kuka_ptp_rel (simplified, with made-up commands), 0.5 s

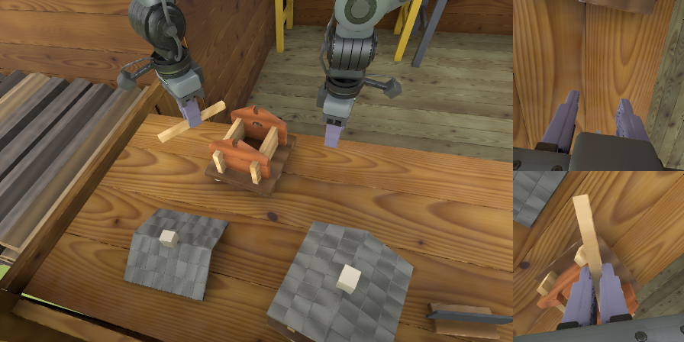R joints 105 24 -115 89 -72 14 4, 532 -147 211, 0 -1 -100, -49 -87 1, 11. L joints 102 30 -119 113 -65 2 80, 419 146 146, -1 0 -100, -100 1 1, 45. Torso joints 500. Camera 884 196 621, -52 -30 -80, -39 92 -9

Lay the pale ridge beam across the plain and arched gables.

R: PTP_REL {A1 -0.46, A2 -6.44, A3 1.80, A4 10.57, A5 2.17, A6 -3.69, A7 -10.13}
R: GRIP(0.0)
L: PTP_REL {A1 -0.26, A2 0.49, A3 -0.27, A4 0.02, A5 0.31, A6 -0.28, A7 -0.58}
